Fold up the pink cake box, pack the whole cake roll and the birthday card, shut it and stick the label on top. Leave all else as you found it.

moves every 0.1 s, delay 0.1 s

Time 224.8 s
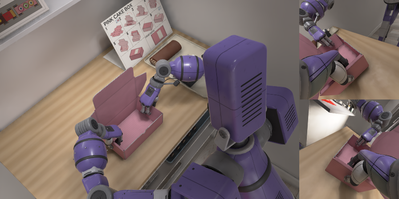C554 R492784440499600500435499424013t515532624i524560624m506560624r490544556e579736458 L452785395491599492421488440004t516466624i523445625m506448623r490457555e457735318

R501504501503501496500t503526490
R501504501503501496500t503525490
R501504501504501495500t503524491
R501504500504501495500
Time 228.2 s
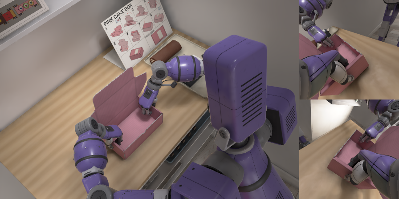C554 R493784441507599511435513425005t515535623i523556623m507556623r490544556e575734458 L452785395491599492421488440004t516465625i522445624m507447623r490457556e457734318

R502507501496502501500t505529486i499492497m498493496
R502509501495502502500t505527488i499494498m498494497
R502511501495501502500t504525489i499495498m499495497
R503513502495501502500t502523491i499494498
R503514502495502502500t502523491i499495498
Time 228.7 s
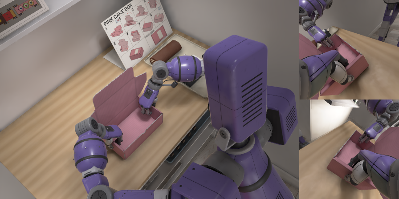C554 R492785441505599509435510425006t515534624i523556623m505555623r490544556e576734458 L452785395491599492421488440004t516465625i522445624m507447623r490457556e457734318

R503515502t502522491m500496498
Rt502522492
Ri500496499m500497499
Ri500497499
Rt502522492
hold
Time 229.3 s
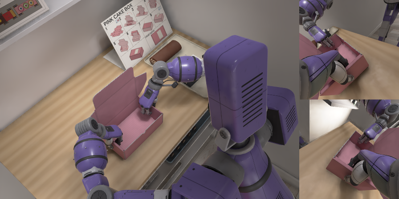C554 R492785440504600508435508425007t515532624i523554623m506554622r490544555e577735458 L452785395491599492421488440004t516465625i522445624m507447623r490457556e457734318

Rt503526490i499495498m500496498
Rt504535484i498491496m500491496
Rt504536483i498490496m500491495
hold
R504514503495502501500t504536483
R504513503494502501500
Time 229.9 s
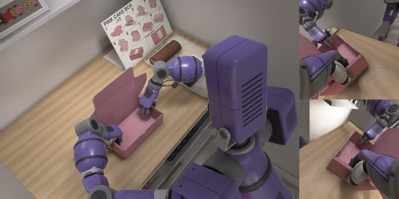C554 R492785440504600508435509425005t515533624i522553623m506553622r490544555e577735458 L452785395491599492421488440004t516465625i522445624m507447623r490457556e457734318

R505512503493502502500
R505512503493502503500
R505512504493502503500
hold
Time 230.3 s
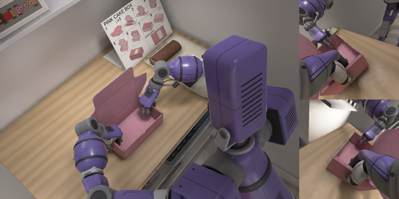C554 R492785440501600505435505424005t515532624i522553623m507553622r489544556e578735458 L452785395491599492421488440004t516465625i522445624m507447623r490457556e457734318

hold
R504513503496503499500
R504514503498503497500
R504514503499502497500
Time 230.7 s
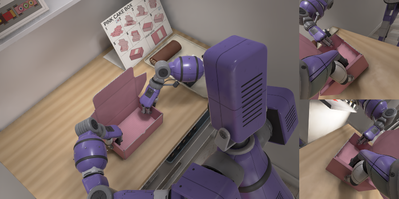C554 R492784440500600505435504424005t515532624i522553623m507552621r489544556e578736458 L452785395491599492421488440004t516465625i522445624m507447623r490457556e457734318

R504514503499502497500 Li499508497m499504498
R504515502499502497500
R504515502499502496500
R503515502499502496500
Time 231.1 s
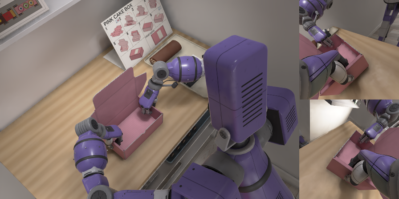C554 R492785441505599510435510425004t515534624i522553623m506552621r490544556e576735458 L452785395491599492421488440004t516465625i522444624m506447623r490457556e457734318

R503516502500502497500
hold
hold
hold
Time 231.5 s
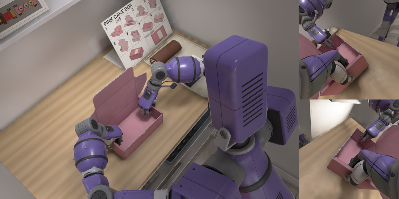C554 R492785441508599513434515426003t515534623i522552623m507553621r490544555e575734458 L452785395491599492421488440004t516465625i522444624m506447623r490457556e457734318

R503515501498501498500t504530486i499494497m499495498
Rt503527489i499496498m499496499
R503516501t503525490i499497498m499497499
R503516501498501499500t502523491i500498499m500498500
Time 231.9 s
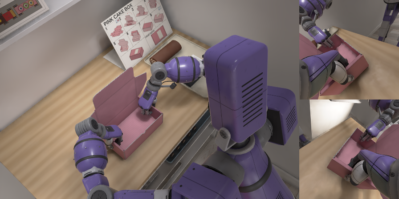C554 R492785441509599513434516426004t515534623i522553622m506553621r490544555e574734458 L452785395491599492421488440004t516465625i522445624m506447623r490457556e457734318

R503516501499501498500t502522492m500499500
Rt502521492i500499500
R503516501498501498500t502520493
Rm500499500
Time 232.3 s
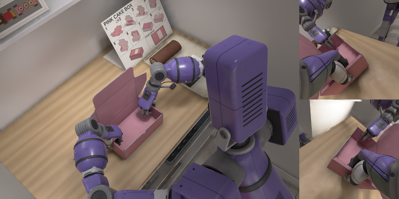C554 R492786441510598515434518427004t515534623i522554622m506553621r490543554e574734458 L452785395491599492421488440004t516465625i522444624m506447623r490457556e457734318

hold
Rt502519493
hold
Ri500499500
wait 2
R504515502496501500500t501517495m499500500
R504514502495501501500t501516495i500501500m500501500
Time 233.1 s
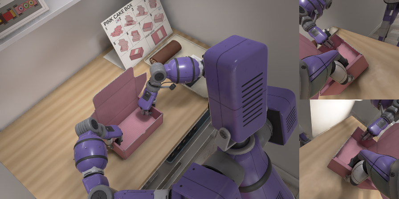C554 R492786441510598516435519427005t515534624i522554623m506554622r490543553e573734458 L452785395491599492421488440004t516465625i522444624m506447623r490457556e457734318

R504514502493501502500t501515495
R505513503491501503500t501514495
R505513503490501504500t501515496m500501501
R505513504491501504500t501515496
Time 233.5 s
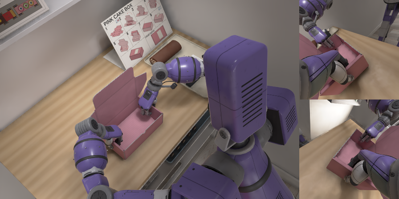C554 R492786440505599510434511425009t515531624i522556623m506556622r490543554e575735458 L452785395491599492421488440004t516465625i522444624m506447623r490457556e457734318

R506513504491502504500
R506513505491502503500i500499500
R506514505493502502500 Lt499482493
R506515505494502501500t501517495
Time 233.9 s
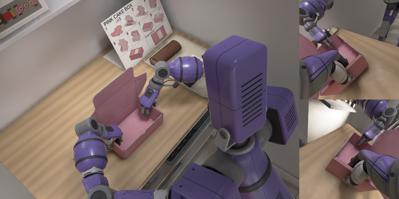C554 R492785440500600504434502424013t515529625i523557624m506557624r490544555e578736458 L452785395491599492421488440004t516465625i522444624m506447623r490457556e457734318

hold
hold
R506513504t501520494i500497499m500497499
R506512504t502529489i499492497m500493496
R505509504496502499500t503531488i499491497m500491496
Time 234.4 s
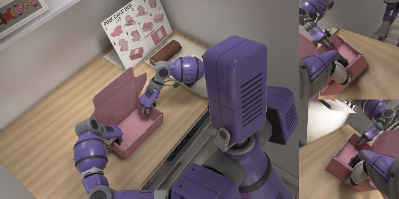C554 R492785440499600503434502425013t515529625i523558624m506557624r490544555e579737458 L452785395491599492421488440004t516465624i522444624m506447623r490457555e457734318

R504506503t502524492i499494498m500494497
R504504503t501508498i500501500m500501500
R503502502t500498500i500505501m500505502
R503501502494502501500t500497500i500505501m500505502
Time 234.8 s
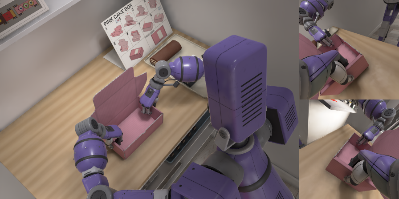C554 R492784440500600503434502425010t515530625i523555623m506555622r490544556e579736458 L452785395491599492421488440004t516465624i522444624m506447623r490457555e457734318

R502500502493501503500t500497500i500504501m500504501
R502499502494501504500t500497500i500503500m500503500
R502498503494501504500
R502499503492501506500r500500499
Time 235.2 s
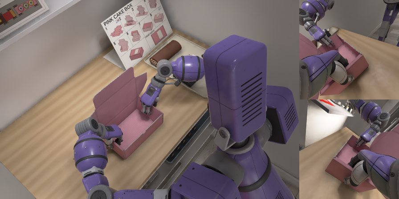C554 R493784440496600497434495425020t515527625i523562624m506561624r490544556e581737458 L452785395491599492421488440004t516465624i522444624m506447623r490457555e457734318

R501499503489500508500e512506499
R501500503489500509500i501499500
R501501503489501509500m499499499
R501503502492501507500
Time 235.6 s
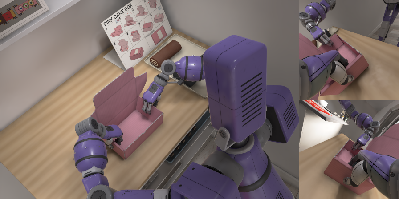C554 R493783440485598483435478427022t515526625i523563625m506563624r490544555e585739458 L452785395491599492421488440004t516465624i522444624m506447623r490457555e457735318

R501505502494500505500t500506500i500502501m500502501r500496511
Rt500508499
R501506502t500508498i499498500m500499500
Rt501515495i499491497m500492497r500500503
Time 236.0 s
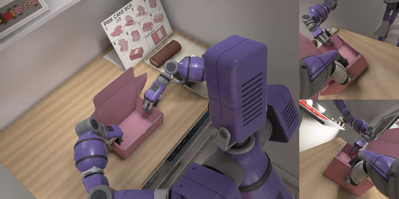C554 R493782441479595478437469429020t515530625i524565626m506565625r490540562e587742457 L452785395491599492421488440004t516465624i522444624m506447623r490457555e457735318

Rt502523491i498485495m499486494r500501498
R499507500500500498500t503524490i498487495
R499507500500500497500t503525490r500501498
R498506499500500497500t503525491i499496499m500496499r500501498
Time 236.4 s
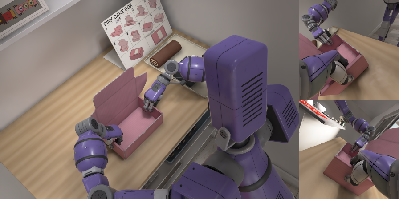C554 R493783441479596479437470428006t515534623i522554622m505555621r489542561e588742457 L452785395491599492421488440004t516465624i522444624m506447623r490457555e457735318

R498506499501501496500r500501498
R498506499502501496500r500501498
R498506499502500495500t502523490i500494498
R498506498502500495500
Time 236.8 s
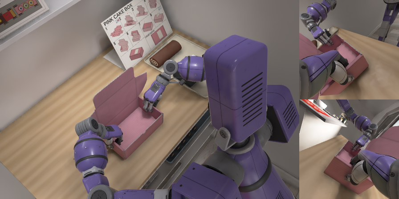C554 R494783441483597483436476427005t515536623i522555623m506556622r489545559e587741457 L452785395491599492421488440004t516465624i522444624m506447623r490457555e457735318

R498506498503501495500r501499499
R498506498503501495500t502522491
R498506498502500496500r500499499
R498506499501500497500r500499499
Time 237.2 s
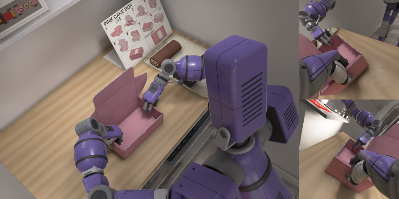C554 R493783441489599489434485426004t515536623i523555623m506556622r490545557e585739458 L452785395491599492421488440004t516465624i522444624m506447623r490457555e457735318

hold
Rr500499499
R499505499499500499500t501522491i499495498
hold
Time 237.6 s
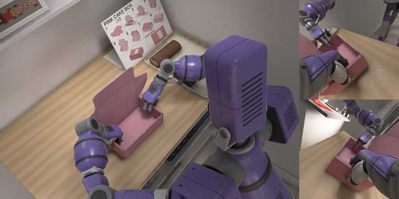C554 R493783441490599491434487426004t515536623i523555623m506555622r489545557e584738458 L452785395491599492421488440004t516465624i522444624m506447623r490457555e457735318

hold
Rt502528486i498491496m500492496
Rt503530485m500491495
Rt503533484i498488495m500488495
hold
R499506499
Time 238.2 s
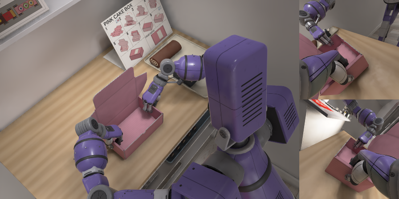C554 R493783441491599491434487426004t515536623i523555623m507555622r489544556e584738458 L452785395491599492421488440004t516465624i522444624m506447623r490457555e457735318

R499507499499501499500
R500509499500501498500
R500510499501500497500
R500512499501500497500
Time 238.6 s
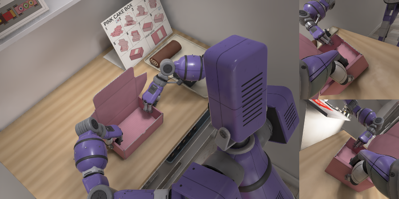C554 R493783441491599492434488426003t515536623i523554623m508554622r489544556e584738458 L452785395491599492421488440004t516465624i522444624m506447623r490457555e457735318

R500514499501500497500t504534483m497490495
R501515499
R501516499500500497500
hold
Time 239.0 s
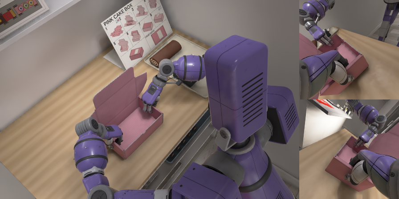C554 R493783441493600495434492426003t516536623i523554623m506554622r489544555e583738458 L452785395491599492421488440004t516465624i522444624m506447623r490457555e457735318

hold
hold
R501516499500500498500t503530486i498490496m500491495
R501517499500500497500t503527488i498492497m500493496
